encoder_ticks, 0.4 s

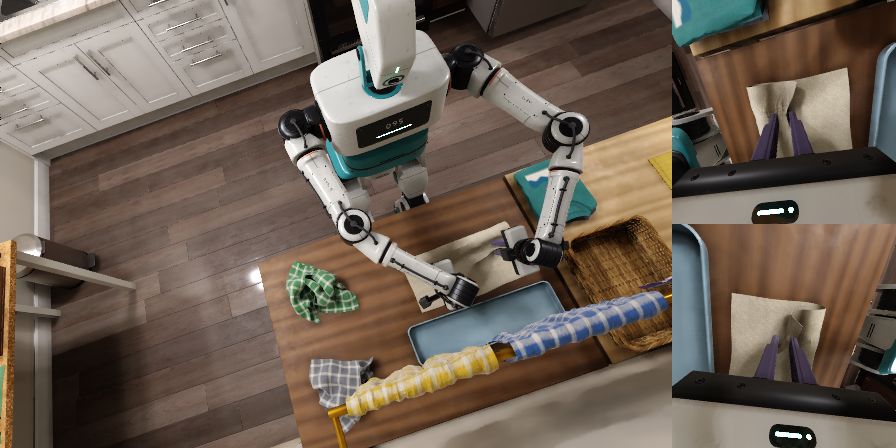R joints 81 -5 -90 36 98 -99 -46, 498 -9 844, -35 0 -94, -94 3 35, 20. L joints 88 28 -103 67 106 -93 -55, 482 209 842, -35 1 -94, 94 -2 -35, 20. Torso joints 344. Base. Camera 662 -225 1976, -37 -1 -93, 33 93 -14
2972,1988,1028,2460,3159,922,1521,20,3050,2372,871,2809,3258,991,1427,20,344,0,0,2048

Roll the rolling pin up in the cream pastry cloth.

3033,2107,1024,2713,3163,973,1650,23,3120,2439,881,2972,3200,1039,1474,27,344,0,0,2048
